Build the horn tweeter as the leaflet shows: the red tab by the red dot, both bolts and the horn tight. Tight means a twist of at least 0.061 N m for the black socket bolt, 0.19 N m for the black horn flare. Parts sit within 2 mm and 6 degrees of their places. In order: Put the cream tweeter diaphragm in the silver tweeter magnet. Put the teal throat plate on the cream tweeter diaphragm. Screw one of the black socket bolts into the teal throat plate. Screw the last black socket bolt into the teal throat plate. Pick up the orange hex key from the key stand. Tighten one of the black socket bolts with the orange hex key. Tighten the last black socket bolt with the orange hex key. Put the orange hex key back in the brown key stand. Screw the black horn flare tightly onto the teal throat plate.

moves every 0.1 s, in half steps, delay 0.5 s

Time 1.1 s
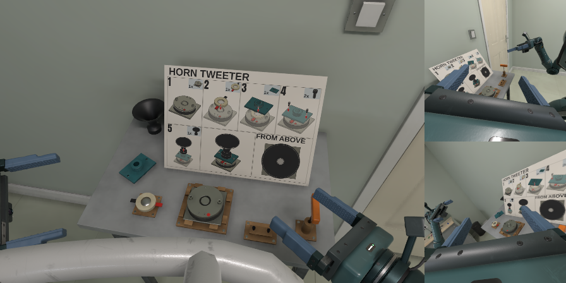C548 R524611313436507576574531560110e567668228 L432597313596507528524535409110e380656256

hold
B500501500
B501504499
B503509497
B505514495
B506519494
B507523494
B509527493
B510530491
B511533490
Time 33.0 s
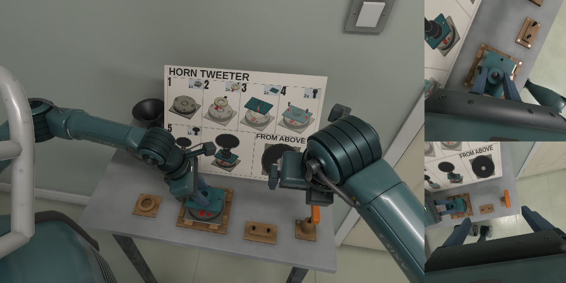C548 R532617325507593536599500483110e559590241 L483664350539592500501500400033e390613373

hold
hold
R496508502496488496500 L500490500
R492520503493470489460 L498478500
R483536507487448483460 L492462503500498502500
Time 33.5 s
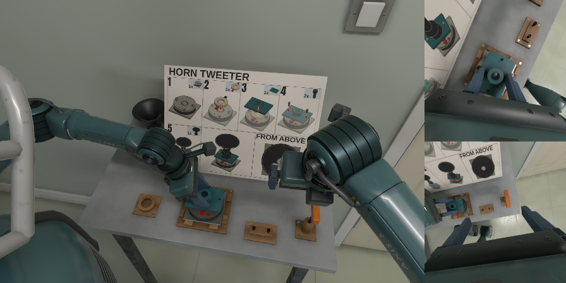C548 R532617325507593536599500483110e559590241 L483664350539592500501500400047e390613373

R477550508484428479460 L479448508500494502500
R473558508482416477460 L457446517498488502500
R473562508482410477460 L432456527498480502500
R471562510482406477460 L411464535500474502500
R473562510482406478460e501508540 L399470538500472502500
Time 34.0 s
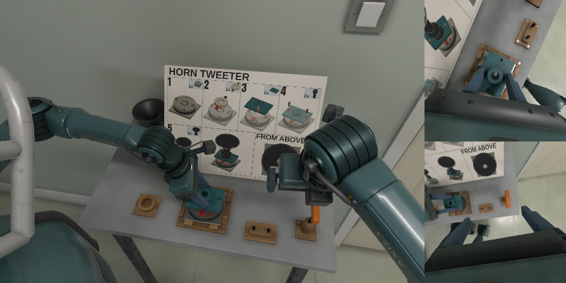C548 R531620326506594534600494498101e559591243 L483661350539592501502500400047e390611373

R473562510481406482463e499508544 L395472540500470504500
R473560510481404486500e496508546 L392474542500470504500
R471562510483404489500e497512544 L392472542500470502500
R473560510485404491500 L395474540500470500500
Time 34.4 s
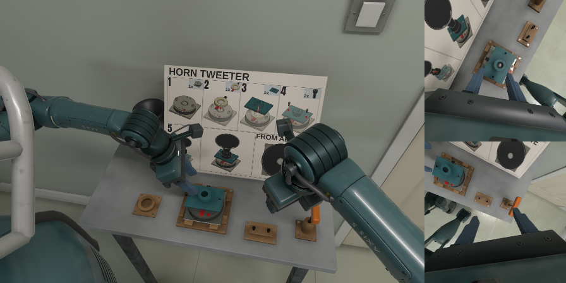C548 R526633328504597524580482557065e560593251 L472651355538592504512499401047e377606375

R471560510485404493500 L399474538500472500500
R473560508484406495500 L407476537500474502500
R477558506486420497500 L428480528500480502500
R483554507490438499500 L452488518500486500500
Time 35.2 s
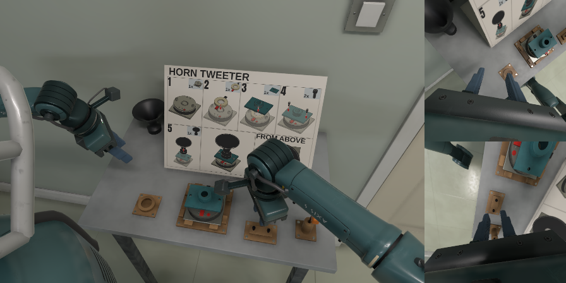C548 R514658332501600503457497590024e558599270 L430640371532593519551500414047e337600364

hold
hold
R502510502
R502522502
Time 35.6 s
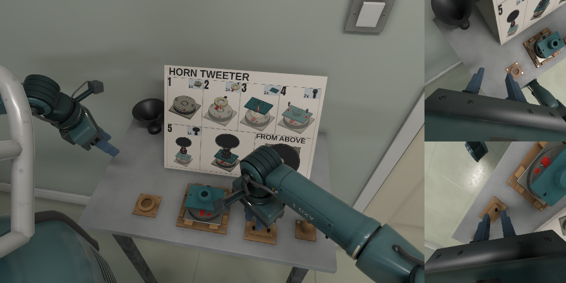C548 R513666332501600500437501577024e557602273 L426638373531593520555500416047e334599362

R502534502
R502536504
R500530502500502500500
R500518502
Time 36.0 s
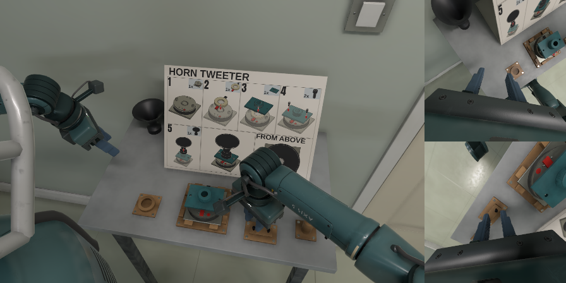C548 R513667332501600500437501578024e557602273 L426638373531593520555500416047e334599362

hold
hold
R500500500500500500476
Re500494502
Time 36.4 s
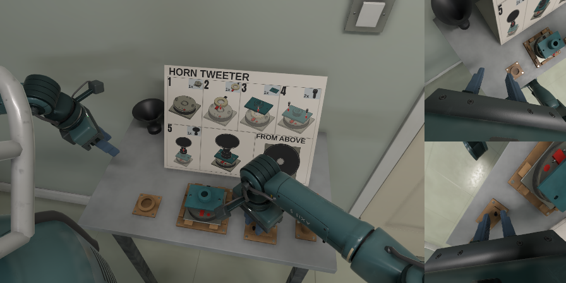C548 R513673333501600500437501578024e556605273 L426638373531593520555500416047e334599362

hold
hold
hold
hold
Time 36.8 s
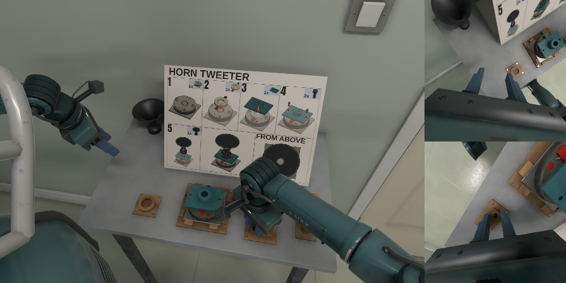C548 R513674333501600500438501578021e556606274 L426638373531593520555500416047e334599362

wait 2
R500488500
R498476500500498500500
R492456503500492500500
R483444507500480500500
R465440517500458500500
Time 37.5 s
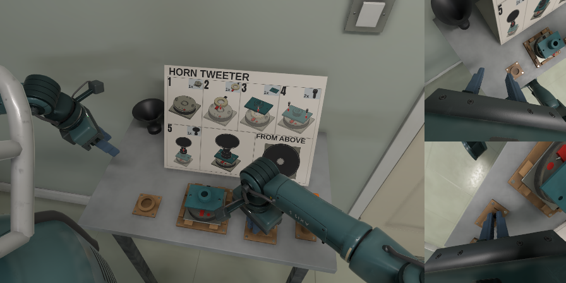C548 R513674333501600500438501578007e556605274 L426638373531593520555500416047e334599362

R446444526500438500500
R429448535498420500500
R423452538498410500500e464474579
R419458540498404500500e458474577
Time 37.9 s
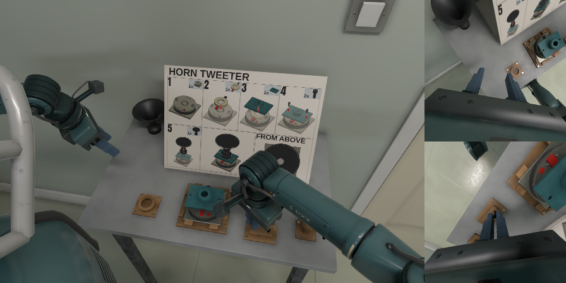C548 R511666334500600500433500574007e556602275 L426638373531593520555500416047e334599362

R419468540500406500500
R417488540500404500500
R421506540500408500500
R433528533500424500500
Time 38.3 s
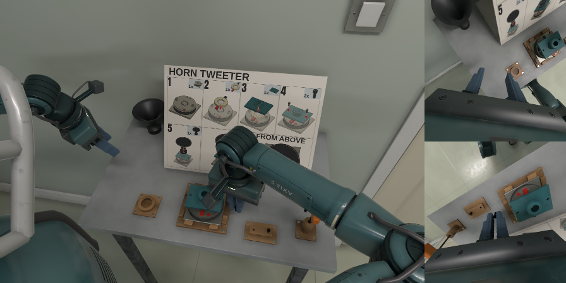C548 R498655341500600499404501528007e551597288 L426638373531593520555500416047e334599362

R452536524500444500500
R471534514500466502500
R488522505502484502500
R498512500
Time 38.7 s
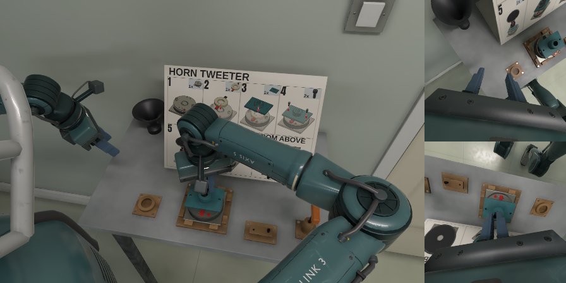C548 R481652349501600499408500461007e540595303 L426638373531593520555500416047e334599362

R500504500
hold
hold
R500502500500498500500
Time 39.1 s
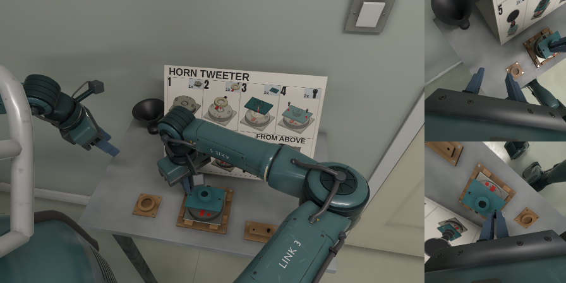C548 R474658352500600500422500437007e534599309 L426638373531593520555500416047e334599362

R500506502500490500500
R500508502500484502500
R498510502500484502500
R500510502500488502500
R500510500
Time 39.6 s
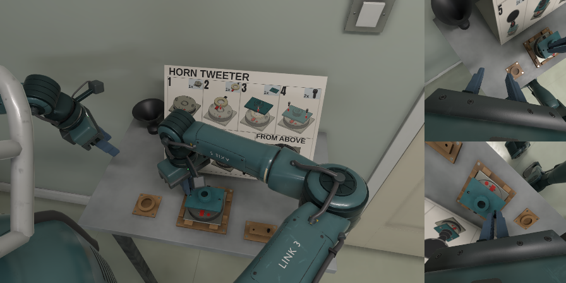C548 R474659352500600500423500437007e535599309 L426638373531593520555500416047e334599362

R500510500
R500512500
R500512500
R500512500
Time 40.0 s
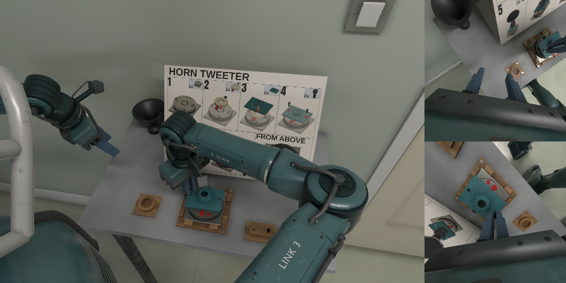C548 R473661353499600500429499429007e535600309 L426638373531593520555500416047e334599362

R500512500
R500512500
R500510498
R500506500
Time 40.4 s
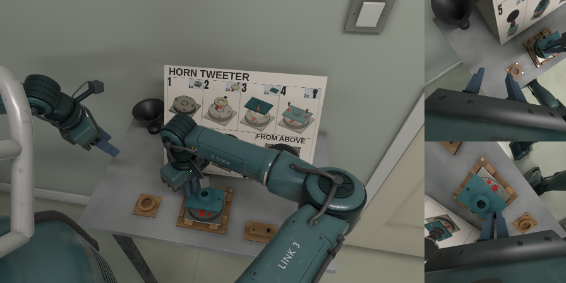C548 R473663353499600500430499428007e535602309 L426638373531593520555500416047e334599362

hold
hold
R500504500498550500500
R500502500498600500500
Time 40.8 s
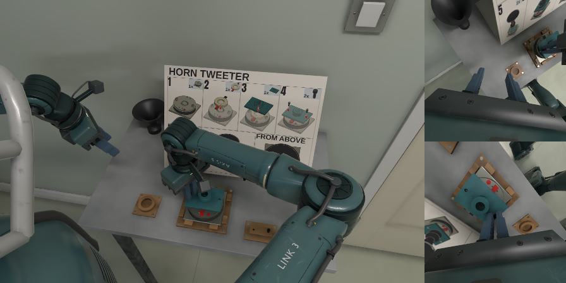C548 R473665353499600500430499428007e534603308 L426638373531593520555500416047e334599362

R500502500498622500500
R500500500500624500500
R500500500500624500500e500500500
R500500500500626500500
R500500500498626500500
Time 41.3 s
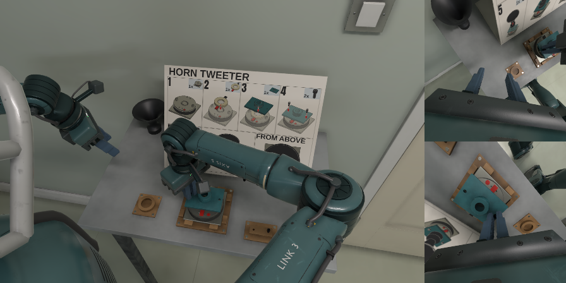C548 R473665353499600500416499446007e534603309 L426638373531593520555500416047e334599362

R500500500500624500500
R500500500500624500500
R500500500500622500500
R500500500500624502500
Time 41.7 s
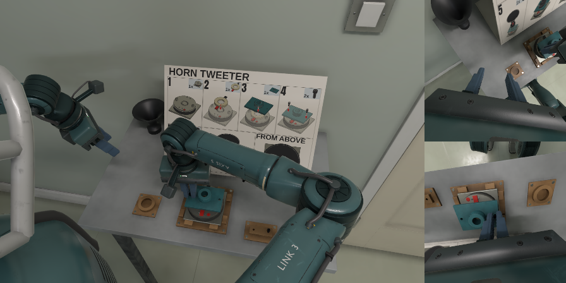C548 R473665353499600500405499532007e534604309 L426638373531593520555500416047e334599362

R500500500500624500500
R500500500500624500500
R500500500500624500500
R500500500500626500500
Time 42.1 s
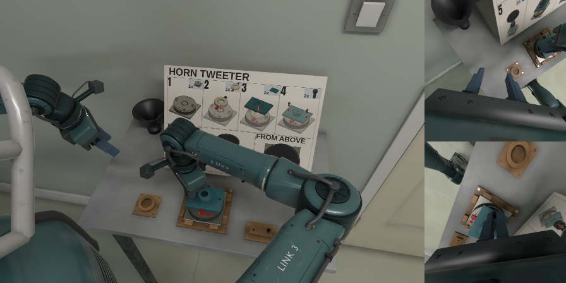C548 R473665353500600500466500594007e534606308 L426638373531593520555500416047e334599362

R500500500500624500500
R500500500500624500500
R500500500500624502500e500508498
R500500500498626502500
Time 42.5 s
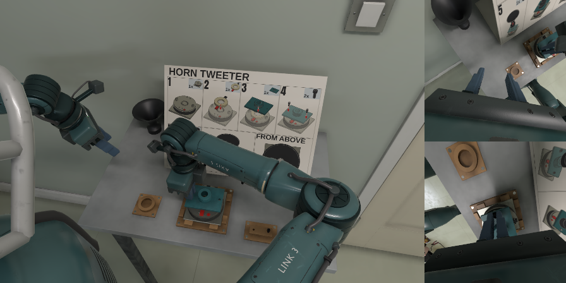C548 R473665353499600500552501586007e534609308 L426638373531593520555500416047e334599362

R500500500498626500500
R500500500498624500500
R500500500500624500500
R502500500500626500500
